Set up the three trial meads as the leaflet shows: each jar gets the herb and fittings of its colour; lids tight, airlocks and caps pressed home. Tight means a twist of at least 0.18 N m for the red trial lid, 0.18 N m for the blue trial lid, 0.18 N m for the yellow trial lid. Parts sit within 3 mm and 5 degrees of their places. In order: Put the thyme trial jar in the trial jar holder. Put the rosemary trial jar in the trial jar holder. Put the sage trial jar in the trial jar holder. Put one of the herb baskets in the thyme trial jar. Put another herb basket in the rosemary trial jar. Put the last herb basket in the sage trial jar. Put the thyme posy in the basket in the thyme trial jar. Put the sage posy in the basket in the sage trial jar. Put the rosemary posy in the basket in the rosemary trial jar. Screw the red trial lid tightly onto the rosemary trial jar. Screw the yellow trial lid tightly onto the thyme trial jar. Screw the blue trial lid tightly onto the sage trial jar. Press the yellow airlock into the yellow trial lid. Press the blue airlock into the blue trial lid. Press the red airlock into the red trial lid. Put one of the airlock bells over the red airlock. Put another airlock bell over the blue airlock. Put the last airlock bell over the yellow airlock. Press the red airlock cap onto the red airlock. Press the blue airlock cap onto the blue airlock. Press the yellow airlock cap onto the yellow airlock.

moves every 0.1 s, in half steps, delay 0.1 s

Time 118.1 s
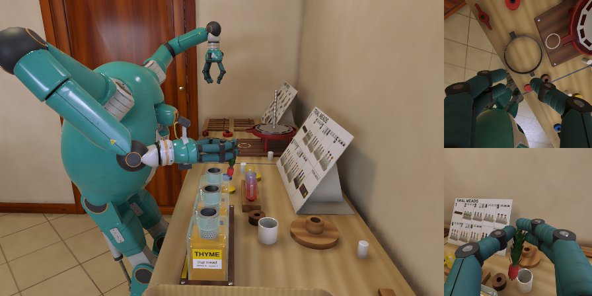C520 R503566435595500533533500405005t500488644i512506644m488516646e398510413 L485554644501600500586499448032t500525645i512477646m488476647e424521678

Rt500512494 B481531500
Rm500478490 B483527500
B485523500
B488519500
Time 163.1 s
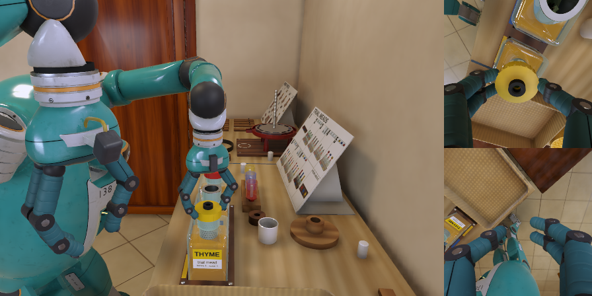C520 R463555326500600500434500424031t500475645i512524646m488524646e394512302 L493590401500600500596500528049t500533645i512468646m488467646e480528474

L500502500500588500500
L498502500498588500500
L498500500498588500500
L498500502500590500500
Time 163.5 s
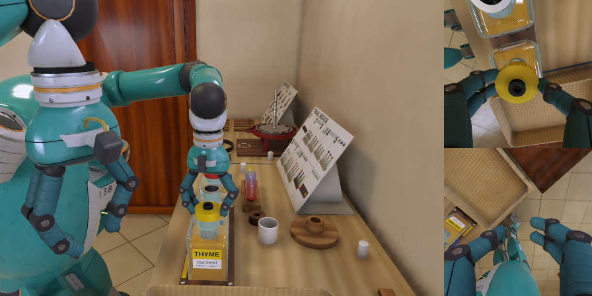C520 R463555326500600500434500424031t500475645i512524646m488524646e394512302 L493590401500600500589500455049t500533645i512468646m488467646e481531474

L498500502500590500500
L500502502500590500500
L500504502500588498500
L497504504500588498500
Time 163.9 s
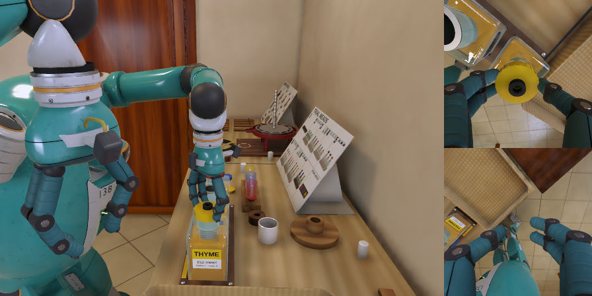C520 R463555326500600500434500424031t500475645i512524646m488524646e394512302 L493590401500600500549500413049t500533645i512468646m488467646e481532474

L497504504502588500500
L499504504502590500500
L497504504500590500500
L497502504500588500500
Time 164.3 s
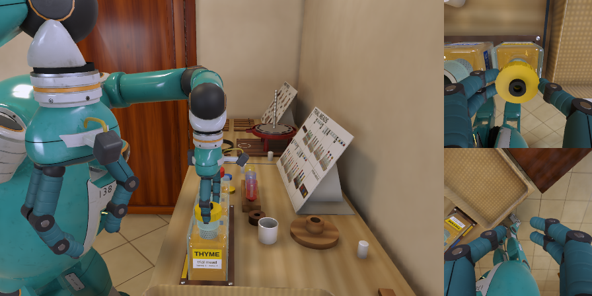C520 R463555326500600500434500424031t500475645i512524646m488524646e394512302 L493590400500600500476500403049t500533645i512468646m488467646e481534474

L499504504500588500500
L499504504500588500500
L499504504500590498500
L500504502500588498500
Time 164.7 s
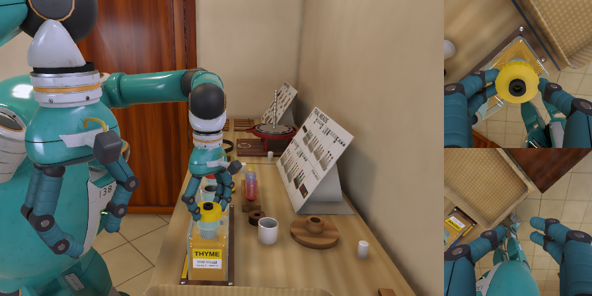C520 R463555326500600500434500424031t500475645i512524646m488524646e394512302 L493591400500600500426500432049t500533645i512468646m488467646e481535474

L502504502500588500500
L501504504502588500500
L501504504500590500500
L502504502500590500500
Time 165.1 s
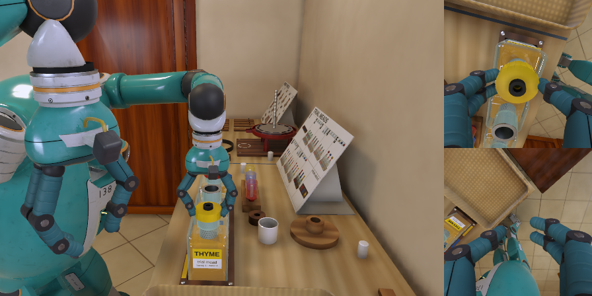C520 R463555326500600500434500424031t500475645i512524646m488524646e394512302 L492591400500600500400500492049t500533645i512468646m488467646e481536474

L504504503500590500500
L504504503500590500500
L503504505500588500500
L503504505500588498500
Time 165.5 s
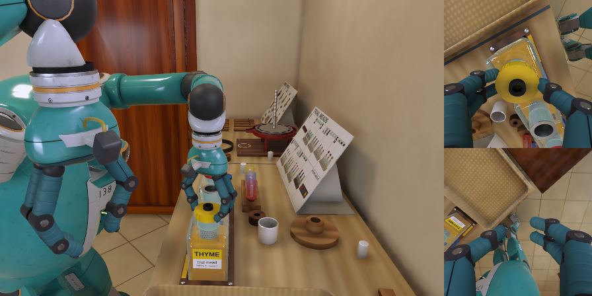C520 R463555326500600500434500424031t500475645i512524646m488524646e394512302 L492591400500600500418500557049t500533645i512468646m488467646e481537474

L504506503500584500500
L504504503500562500500
L504504503500536500500
L504504503500516500500
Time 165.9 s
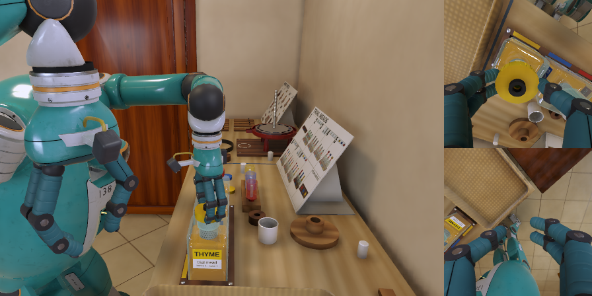C520 R463555326500600500434500424031t500475645i512524646m488524646e394512302 L492591401500600500465500594049t500533645i512468646m488467646e481538474

hold
hold
L500500500500500500500
hold
hold
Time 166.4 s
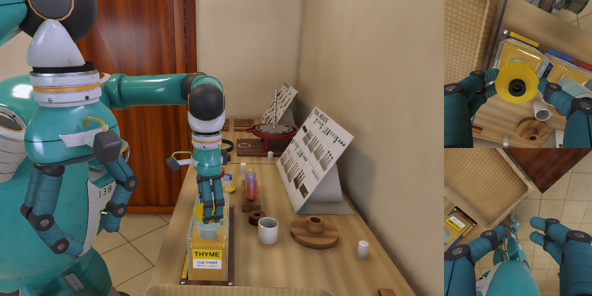C520 R463555326500600500434500424031t500475645i512524646m488524646e394512302 L492591401500600500470500595049t500533645i512468646m488467646e481538474

hold
Lt500476494i500518496m500520495
Lt500490498i500508499m500509499
Lt500501500i500499500m500499500
Lt500502500i500498500m500498500
Lt500503500i500497500m500497500
Lt500503500i500496500m500496500
Lt500508500i500492500m500492500
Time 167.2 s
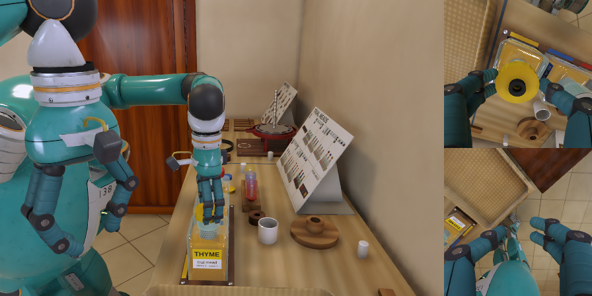C520 R463555326500600500434500424031t500475645i512524646m488524646e394512302 L492591401500600500470500595056t500537645i512465646m488464646e481538474

Lt500506500m500494500
Li500495500
hold
L500500500500496500500
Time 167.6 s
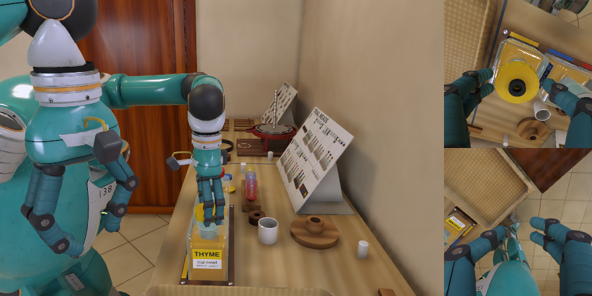C520 R463555326500600500434500424031t500475645i512524646m488524646e394512302 L492591401500600500470500595067t500543645i512458646m488458646e481538474

L502502500500462500500
L504504501500418500500
L502504502500396500500
L500502500500392500500
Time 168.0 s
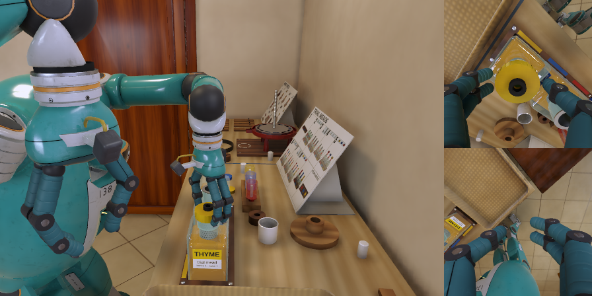C520 R463555326500600500434500424031t500475645i512524646m488524646e394512302 L493592401500600500434500575068t500543645i512458646m488458646e481538474

L500500500500390500500
L500500500500390500500
L500500500500390500500
L500500500500390500500
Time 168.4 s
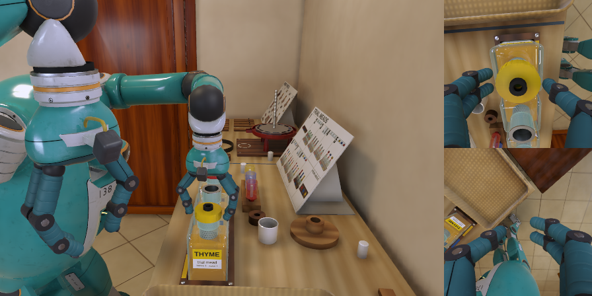C520 R463555326500600500434500424031t500475645i512524646m488524646e394512302 L493592401500600500400500503068t500543645i512458646m488458646e481537474

L500500500500390500500
L500500500500390500500
L500500500500390502500
L500500500500390502500
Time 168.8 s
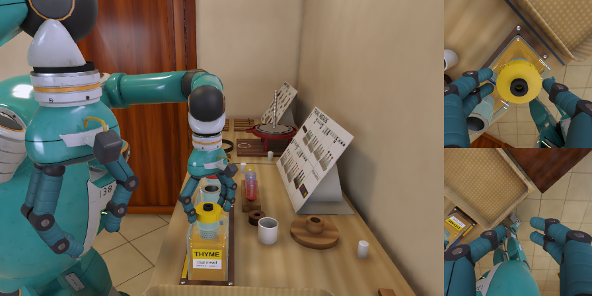C520 R463555326500600500434500424031t500475645i512524646m488524646e394512302 L493592401500600500437500422068t500543645i512458646m488458646e481535474

L500500500500390500500
L500500500502390500500
L500500500502390500500
L500500500500390500500
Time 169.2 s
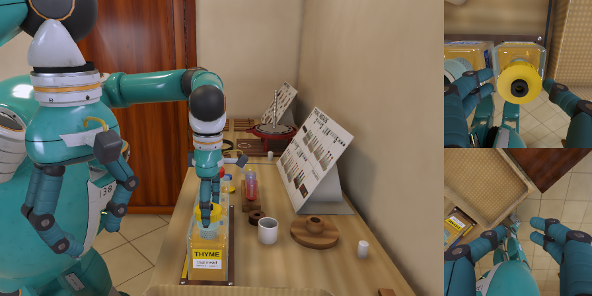C520 R463555326500600500434500424031t500475645i512524646m488524646e394512302 L493592401500600500516500401068t500543645i512458646m488458646e481534474

L500500500500390500500
L500500500500390500500
L500500500500390500500
L500500500500390500500
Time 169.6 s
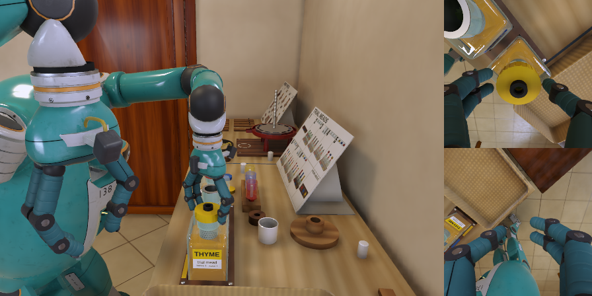C520 R463555326500600500434500424031t500475645i512524646m488524646e394512302 L493592401500600500583500445068t500543645i512458646m488458646e481532474

L500500500502390500500
L500500500502390500500
L500500500500390500500
L500500500500390500500
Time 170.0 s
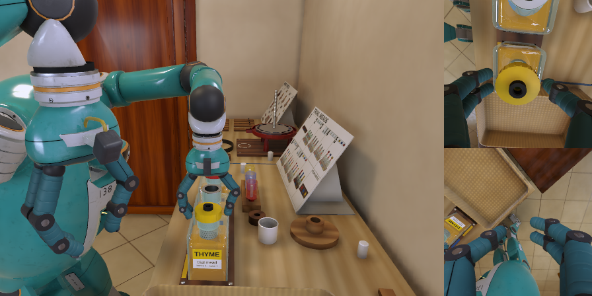C520 R463555326500600500434500424031t500475645i512524646m488524646e394512302 L493592401500600501599500513068t500543645i512458646m488458646e481530474

L500500500500390500500
L500500500500390500500
L500500500500390500500
L500500500500394500500
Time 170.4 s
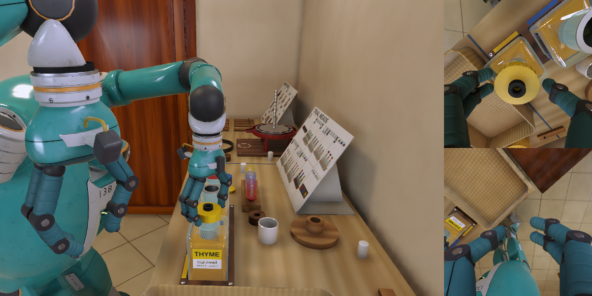C520 R463555326500600500434500424031t500475645i512524646m488524646e394512302 L493592401500600500548500588068t500543645i512458646m488458646e480527473

L502500500500428500500
L500500500500470500500
hold
hold
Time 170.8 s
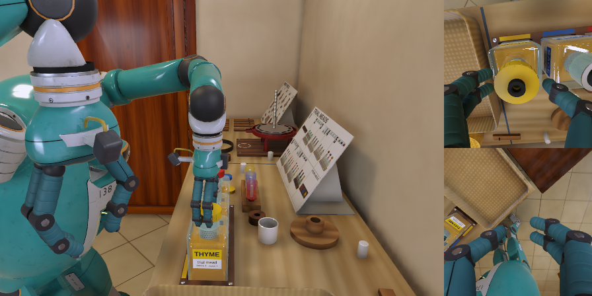C520 R463555326500600500434500424031t500475645i512524646m488524646e394512302 L493592401500600500517500599068t500543645i512458646m488458646e480526473

Lt500497500i500503500m500503500
Lt500489500i500511500m500511500
Lt500488500i500512500m500512500
Lt500497500i500502500m500502500
Lt500489498i500508499m500508499
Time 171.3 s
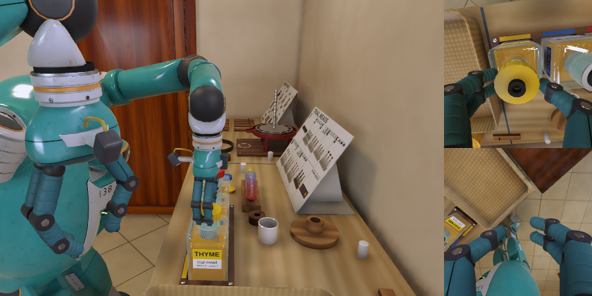C520 R463555326500600500434500424031t500475645i512524646m488524646e394512302 L493592401500600500517500599054t500535645i512465647m488465647e480526473

Lt500477493i500518496m500518496
Lt500467488i500526493m500526493
L500502500
Lt500468488i500527492m500527492
Lt500469489i500526493m500526493
hold
L500502500i500525493m500525493
L500502500500504500500t500470490
L500502500500530500500m500525494
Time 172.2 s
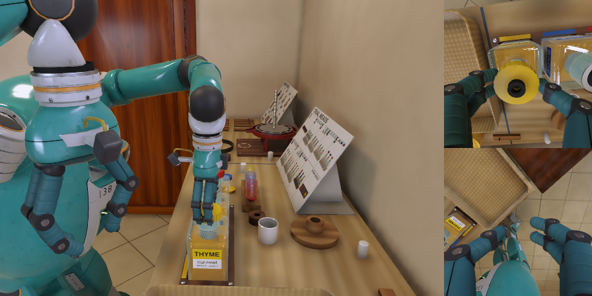C520 R463555326500600500434500424031t500475645i512524646m488524646e394512302 L493592401500600500517500598049t500532645i512467646m488467646e480526474

L500502500500566500500
L500502500500584500500t500471490i500524494
L500502500500588500500
L500502500500590500500
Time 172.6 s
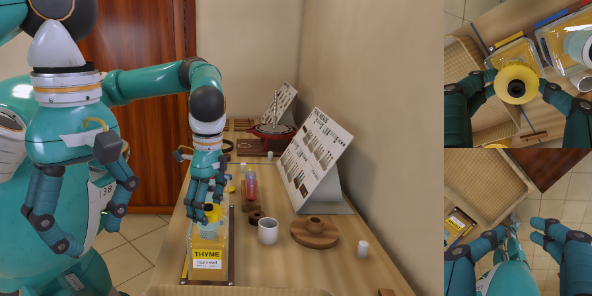C520 R463555326500600500434500424031t500475645i512524646m488524646e394512302 L493592401500600500561500579049t500532645i512467646m488467646e480528474

L498502500500590500500
L498502500500588500500
L498500502500588500500
L498500502500590500500
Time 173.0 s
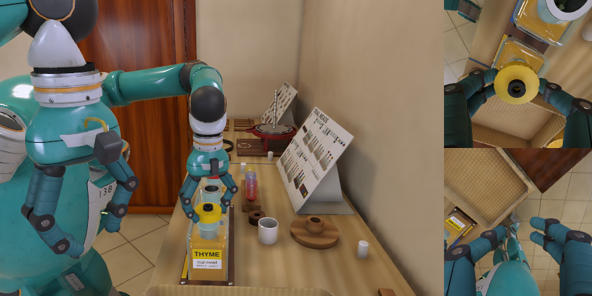C520 R463555326500600500434500424031t500475645i512524646m488524646e394512302 L493592401500600500595500532049t500533645i512467646m488467646e481530474

L498502502500590500500
L498502502500588500500
L498502502500590500500
L500502502500588498500
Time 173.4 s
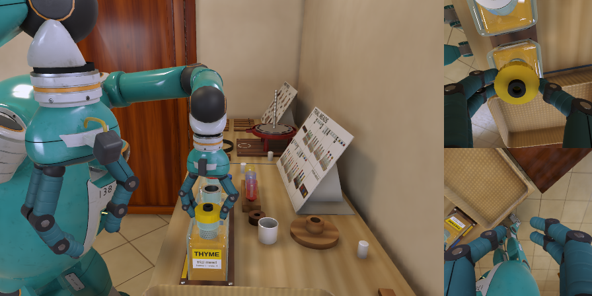C520 R463555326500600500434500424031t500475645i512524646m488524646e394512302 L493592400500600500591500458049t500533645i512467646m488467646e481532474

L499502504500588498500t500471491i500523494m500523494
L499502504500590500500
L499502504500590500500
L500504502500590500500
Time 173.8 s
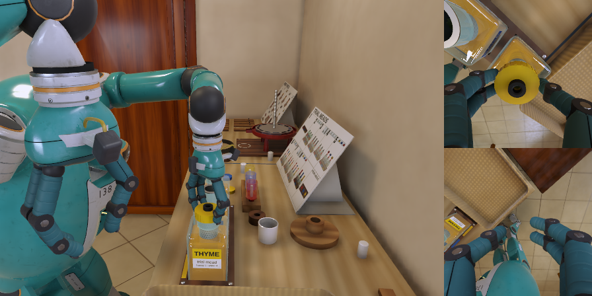C520 R463555326500600500434500424031t500475645i512524646m488524646e394512302 L493592401500600500553500415049t500533645i512467646m488467646e481534474

L500504502500588500500
L500504502500588500500
L501502504500590498500
L501504504500586498500
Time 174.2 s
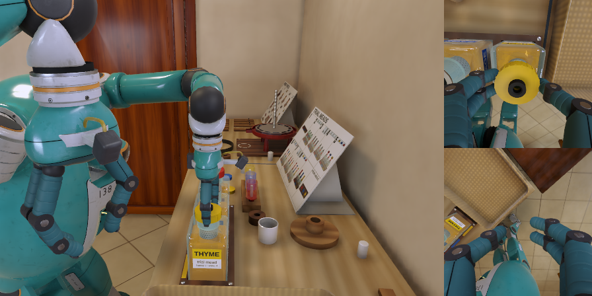C520 R463555326500600500434500424031t500475645i512524646m488524646e394512302 L493592400500600500489500401049t500533645i512467646m488467646e481535474

L501504504500578500500
L502502502502566500500
L502502502502552500500
L502504502500540500500
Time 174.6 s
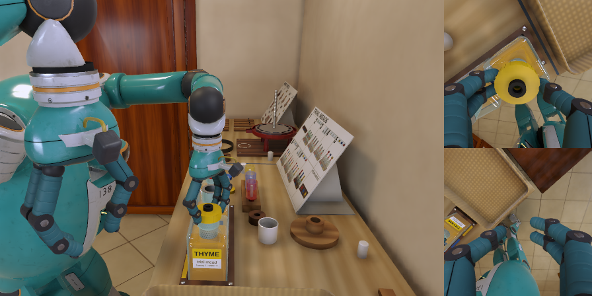C520 R463555326500600500434500424031t500475645i512524646m488524646e394512302 L492592401500600500435500424049t500533645i512467646m488467646e481536474

L504504503500532500500
L503502505500528500500
L503502505500526500500
L504504503500526500500
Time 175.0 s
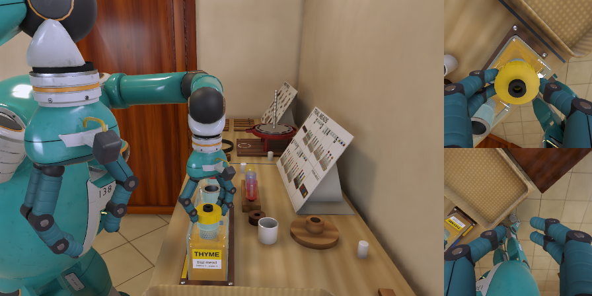C520 R463555326500600500434500424031t500475645i512524646m488524646e394512302 L492592401500600500416500446049t500533645i512467646m488467646e481536474

L504504503500526500500
L503504505500526500500
L503504505500526500500
L504504503500528500500
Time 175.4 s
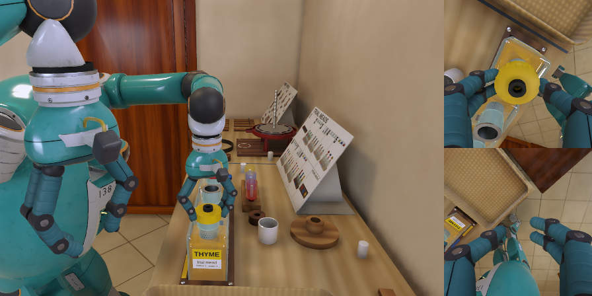C520 R463555326500600500434500424031t500475645i512524646m488524646e394512302 L492592400500600500407500464049t500533645i512467646m488467646e481537474

L504504503500528500500
L504506503500526500500
L504504503500526500500
L504504503502526500500
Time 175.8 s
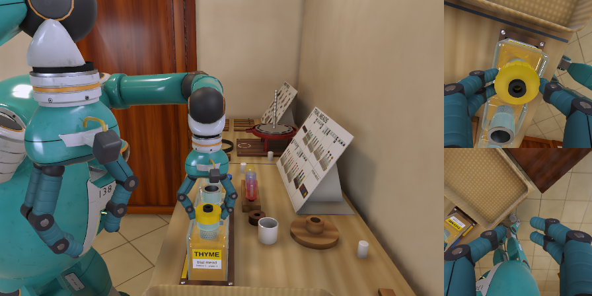C520 R463555326500600500434500424031t500475645i512524646m488524646e394512302 L492593400500600500401500485049t500533645i512467646m488467646e481537474

L504506503502526500500
L504504503500526500500
L504504503500528500500
L504506503500528500500
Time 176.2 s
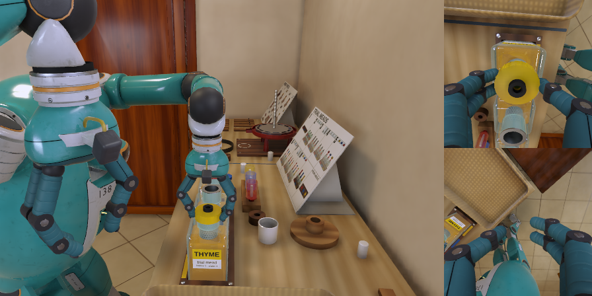C520 R463555326500600500434500424031t500475645i512524646m488524646e394512302 L492593401500600500400500502049t500533645i512467646m488467646e481537474

L504504503500526500500
L504504503500526500500
L504506503500526500500
L504504503500528500500
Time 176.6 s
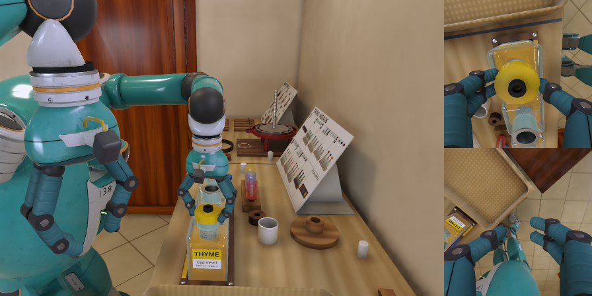C520 R463555326500600500434500424031t500475645i512524646m488524646e394512302 L492593401500600500403500526049t500533645i512467646m488467646e482538474

L504504503500528500500
L504504503500526498500
L504504503500526498500
L504504503502526500500
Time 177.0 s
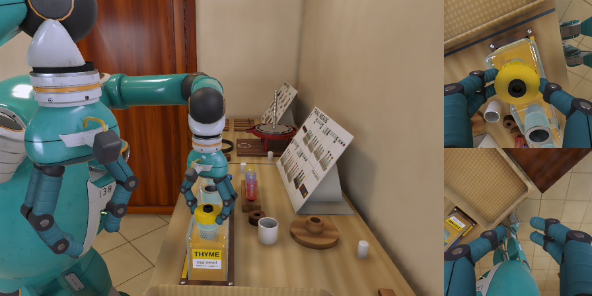C520 R463555326500600500434500424031t500475645i512524646m488524646e394512302 L492593401500600500411500546049t500533645i512467646m488467646e482538474

L504504501502526500500
L504504501500526500500
L502504502500528500500
L502504502500528500500
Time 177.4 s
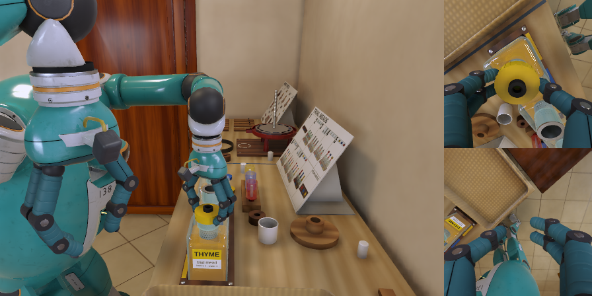C520 R463555326500600500434500424031t500475645i512524646m488524646e394512302 L492593401500600500421500561049t500533645i512467646m488467646e481538474

L502504500500526500500
L502504500500526500500
L502504500500528500500
L502504500500528500500
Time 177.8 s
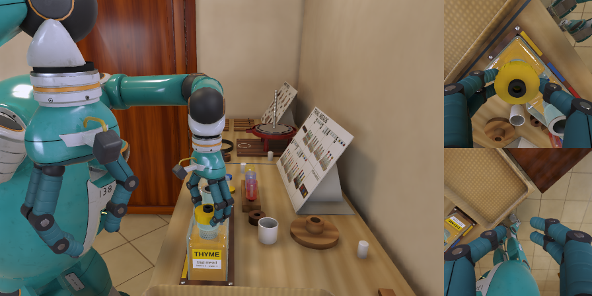C520 R463555326500600500434500424031t500475645i512524646m488524646e394512302 L492593401500600500437500578049t500533645i512467646m488467646e482538474

L502504500500526500500
L502506500500520500500
L502504500500514500500
L500500500500494500500
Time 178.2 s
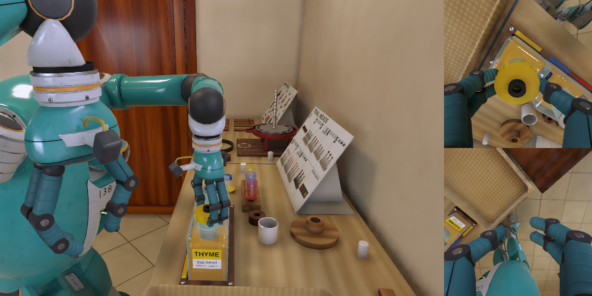C520 R463555326500600500434500424031t500475645i512524646m488524646e394512302 L493593401500600500450500587049t500533645i512467646m488467646e482538474

hold
hold
hold
hold
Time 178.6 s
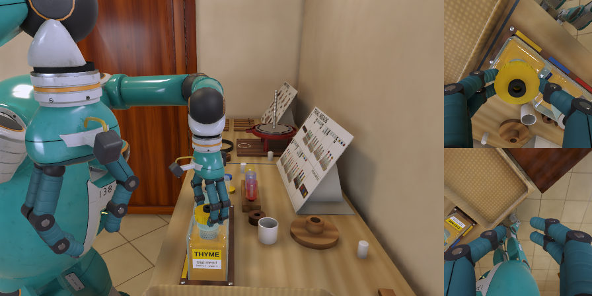C520 R463555326500600500434500424031t500475645i512524646m488524646e394512302 L492593401500600500448500585049t500533645i512467646m488467646e482538474

L500500500500504500500
L500500500500508500500
L500500500500506500500
hold
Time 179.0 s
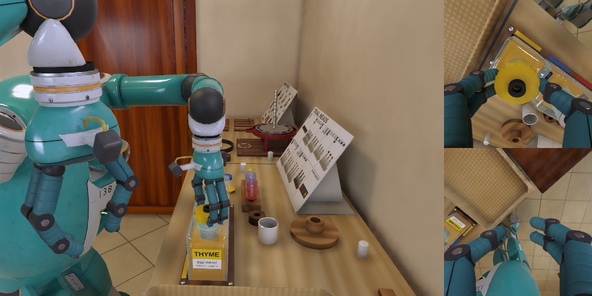C520 R463555326500600500434500424031t500475645i512524646m488524646e394512302 L492593401500600500451500587049t500533645i512467646m488467646e482538474

hold
Lt500485497i500512498m500512498
Lt500499500i500501500m500501500
Lt500501500i500499500m500499500
Lt500503500i500497500m500497500
L500502500t500503500i500497500m500497500
Lt500508500i500492500m500492500
Lt500510500i500490500m500490500
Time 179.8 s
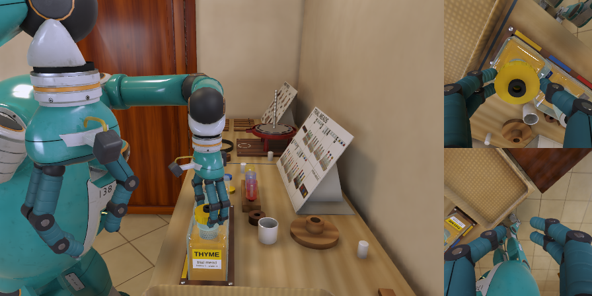C520 R463555326500600500434500424031t500475645i512524646m488524646e394512302 L492593401500600500451500587056t500537645i512464647m488464647e482538474

Li500492500m500492500
hold
hold
L500484500
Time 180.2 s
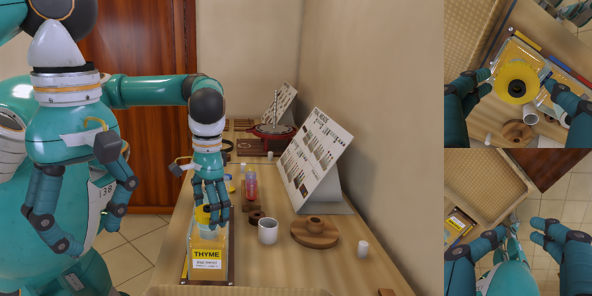C520 R463555326500600500434500424031t500475645i512524646m488524646e394512302 L492593401500600500451500587074t500546645i512455647m488455647e482538474

L500458500
L502444511500488500500
L500448531500464500500
L496464548500444500500
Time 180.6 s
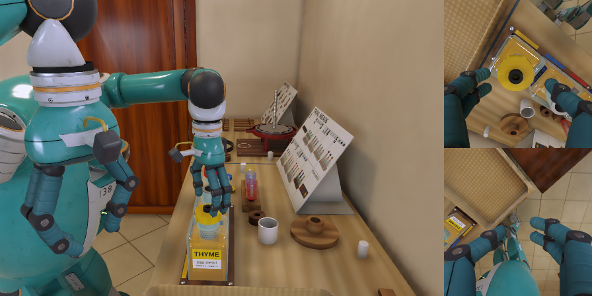C520 R463555326500600500434500424031t500475645i512524646m488524646e394512302 L493584402500600500445500583074t500546645i512455647m488455647e481534474

L498484563500430500500
L496498571500426502500
L496500573502424502500
L498500571502422502500
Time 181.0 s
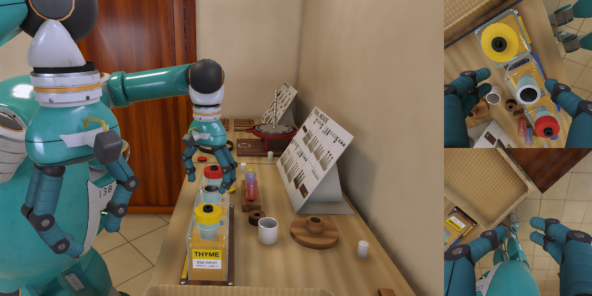C520 R463555326500600500434500424031t500475645i512524646m488524646e394512302 L492581416500600500411500545074t500546645i512455647m488455647e483531488

L498500571500422502500
L496500571500424500500
L496500573502424500500
L496502573502422502500
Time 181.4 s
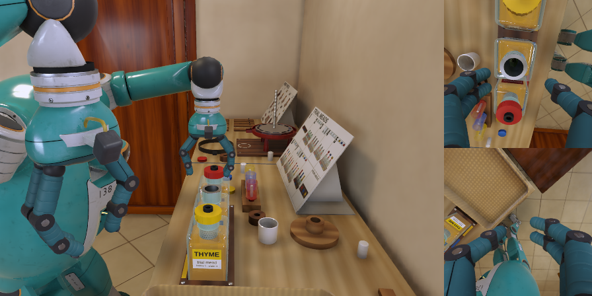C520 R463555326500600500434500424031t500475645i512524646m488524646e394512302 L491581434500600500402500481074t500546645i512455647m488455647e482530507

L496500571502422502500
L498500571500422500500e476486569
L498500571500424500500e472484568
L496500573502424502500
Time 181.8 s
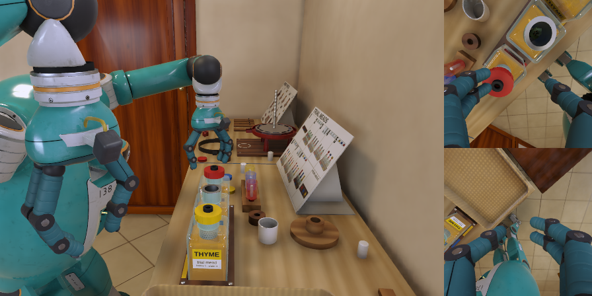C520 R463555326500600500434500424031t500475645i512524646m488524646e394512302 L490580448501600499424500435074t500546645i512455647m488455647e478529519

L496502573502422502500
L498500571500422500500
L498500571500424500500
L496500573502424502500
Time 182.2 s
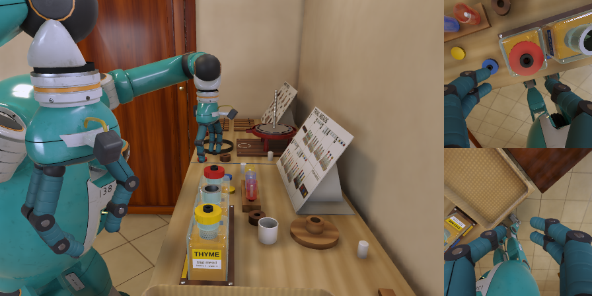C520 R463555326500600500434500424031t500475645i512524646m488524646e394512302 L489581465500600499479499402074t500546645i512455647m488455647e469526537

L496500571502422502500
L498502569500424500500e450486555
L498506571500424500500
L496518560502422500500
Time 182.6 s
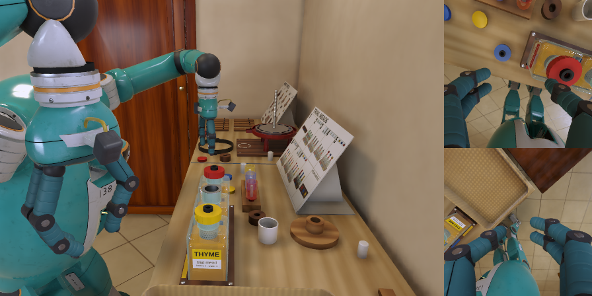C520 R463555326500600500434500424031t500475645i512524646m488524646e394512302 L488581479500600499530499404074t500546645i512455647m488455647e461525546

L498542542502422502500
L500566522500434502500
L500586508500450500500
L500598502502468500500
